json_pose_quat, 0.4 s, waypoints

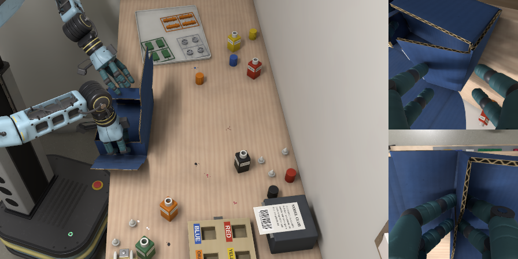R 417 -71 858, 17 7 -98, -38 93 0, 0, tips 19 -1 128, 19 12 132, -19 9 130, -19 -5 130. L 345 127 909, 72 -24 -65, -23 80 -55, 56, tips 18 34 131, 19 -39 131, -19 -34 131, -19 34 131. Base. Camera 869 -771 1903, -20 61 -77, 95 31 0
{"right": {"position": [0.417, -0.071, 0.858], "rotation": [0.089, -0.191, 0.977, 0.020], "gripper": 0.000, "thumb": [0.019, -0.001, 0.128], "index": [0.019, 0.012, 0.132], "middle": [-0.019, 0.009, 0.130], "ring": [-0.019, -0.005, 0.130]}, "left": {"position": [0.345, 0.127, 0.909], "rotation": [0.351, -0.221, 0.882, -0.222], "gripper": 0.056, "thumb": [0.018, 0.034, 0.131], "index": [0.019, -0.039, 0.131], "middle": [-0.019, -0.034, 0.131], "ring": [-0.019, 0.034, 0.131]}, "base": [0.000, 0.000, 0.000]}

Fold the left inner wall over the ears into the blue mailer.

{"right": {"position": [0.417, -0.071, 0.855], "rotation": [0.086, -0.192, 0.978, 0.019], "thumb": [0.019, 0.015, 0.117], "index": [0.019, -0.005, 0.124], "middle": [-0.019, -0.002, 0.126], "ring": [-0.019, 0.007, 0.123]}, "left": {"position": [0.352, 0.118, 0.893], "rotation": [0.275, -0.183, 0.934, -0.138], "gripper": 0.050, "index": [0.019, -0.033, 0.131], "middle": [-0.019, -0.035, 0.131]}}
